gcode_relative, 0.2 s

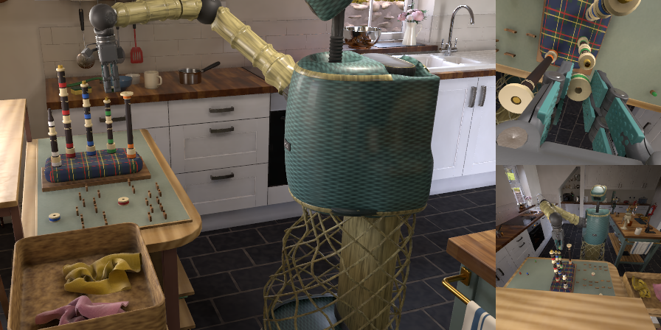R 754 -274 320, -5 -1 -100, 11 -99 1, 24. Base. Camera 724 1599 741, -22 -91 -36, -97 23 1

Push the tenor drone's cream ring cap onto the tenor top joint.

G91 G1 X10.1 Y-1.7 Z-3.8 A0.0 B0.0 C0.0 S0.2
